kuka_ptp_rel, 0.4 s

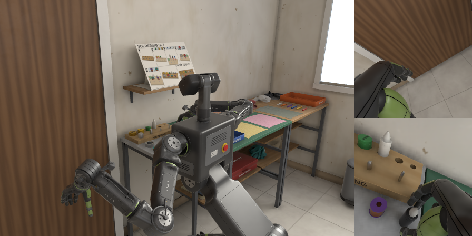R joints 104 84 -106 111 -110 51 -128, 486 -383 38, 10 20 -97, 97 -22 6, 39, tips 15 20 125, 24 73 125, 6 74 125, -10 40 66, -22 39 59. L joints -48 42 94 114 90 -98 -24, 155 569 65, 0 0 -100, -100 0 0, 96, tips 15 12 123, 21 -106 124, 4 -106 125, -13 -107 122, -28 -104 102. Torso joints 262. Base. Camera -716 1004 711, 63 -71 -31, -75 -67 0

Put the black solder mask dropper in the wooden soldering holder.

R: GRIP(23.5)
R: SET_thumb({thumb_x 0.0, thumb_y 9.0, thumb_z 0.0})
R: SET_index({index_x 0.0, index_y -8.0, index_z 0.6})
R: SET_middle({middle_x 0.0, middle_y -8.0, middle_z 0.0})
